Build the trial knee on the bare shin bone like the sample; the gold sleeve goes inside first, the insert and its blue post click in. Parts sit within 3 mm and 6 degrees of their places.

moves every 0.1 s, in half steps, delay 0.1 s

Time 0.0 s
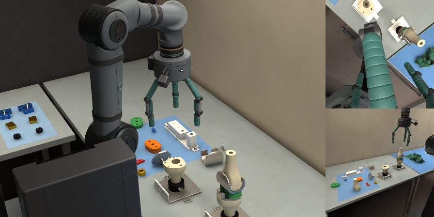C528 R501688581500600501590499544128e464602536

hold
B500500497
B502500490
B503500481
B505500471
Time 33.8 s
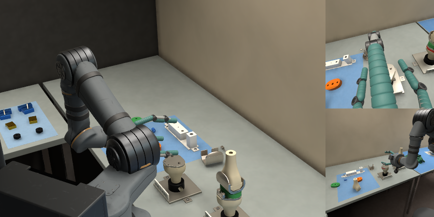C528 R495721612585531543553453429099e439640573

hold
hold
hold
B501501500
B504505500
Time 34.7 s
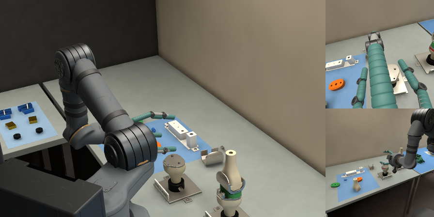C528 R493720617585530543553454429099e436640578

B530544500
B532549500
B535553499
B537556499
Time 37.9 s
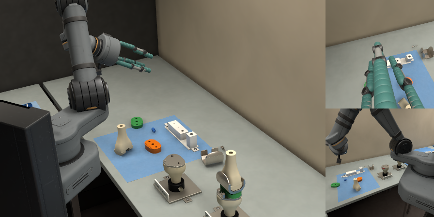C528 R478698707576553538562458434042e431616640

R546554535485498534500
R543564532486498533500
R539574529486498533500
R536588525485498534500
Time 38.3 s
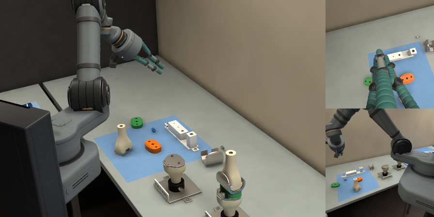C528 R488708715560574530571467438006e442620645

R532598524486498533500
R527604521488498529500
R522606516491500524500
R515610511492500520500
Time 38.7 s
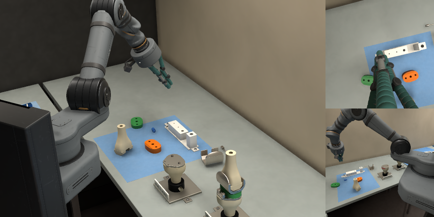C528 R495725720544587522577476441004e454633655

R509608506495498513500
R505602503496498509500
R502590502497500507500
R500570500
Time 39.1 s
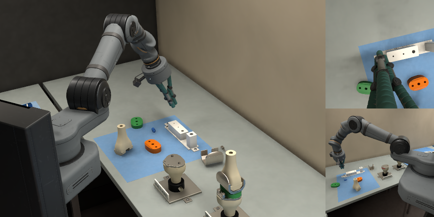C528 R499750722532594516580483443004e461650663

R498548500
R498524500
hold
R500502498
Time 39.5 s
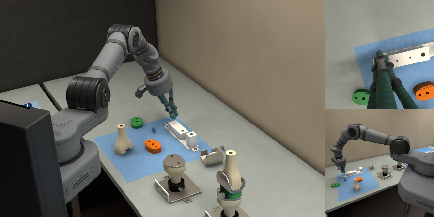C528 R499761723530594515580484443004e462658665

hold
R500500500
R500502502
R504514507
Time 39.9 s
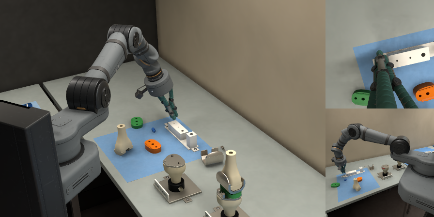C528 R499761723530594516580484443004e462658665

R509526512
R508530509
R505524503
R498512498
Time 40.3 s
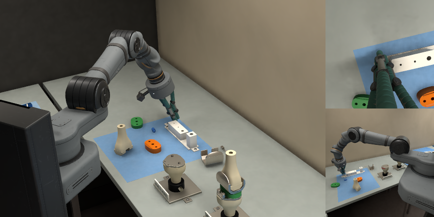C528 R500765724530594515580484443004e463663666

R490504492
R488500490
R488500492
hold
